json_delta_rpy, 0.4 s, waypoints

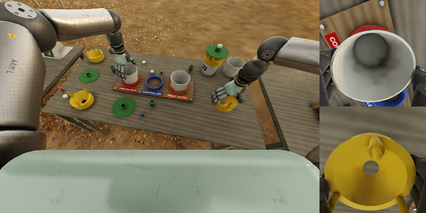R 468 -382 100, 0 0 -100, -1 100 0, 126, tips 0 -80 142, 23 63 146, 0 66 146, -23 63 147. L 697 215 115, 6 -3 -100, 83 -56 7, 123, tips 0 76 145, 23 -61 147, 0 -65 146, -23 -61 147. Base. Head 0 60. Camera 122 -3 627, 50 0 -87, 0 -100 0

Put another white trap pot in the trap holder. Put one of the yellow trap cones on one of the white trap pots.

{"right": {"position": {"x": 47.6, "y": 70.6, "z": 49.7}, "rotation": {"roll": 0.1, "pitch": 0.0, "yaw": 15.0}, "grip": 0.90, "thumb": {"thumb_x": 0.0, "thumb_y": 12.0, "thumb_z": 5.8}, "index": {"index_x": 0.0, "index_y": -6.9, "index_z": 1.3}, "middle": {"middle_x": 0.0, "middle_y": -9.4, "middle_z": 1.9}, "ring": {"ring_x": 0.0, "ring_y": -6.8, "ring_z": 1.4}}, "left": {"position": {"x": -0.4, "y": 0.7, "z": -11.4}, "rotation": {"roll": 0.0, "pitch": 0.1, "yaw": 0.0}, "grip": 0.85, "thumb": {"thumb_x": 0.0, "thumb_y": -4.0, "thumb_z": 1.0}, "index": {"index_x": 0.0, "index_y": 2.5, "index_z": 0.5}, "middle": {"middle_x": 0.0, "middle_y": 4.0, "middle_z": 1.0}, "ring": {"ring_x": 0.0, "ring_y": 2.2, "ring_z": 0.3}}, "base": {"forward": -0.1, "left": 0.2, "turn_left": 0.0}, "head": {"pan": -0.5, "tilt": -0.2}}
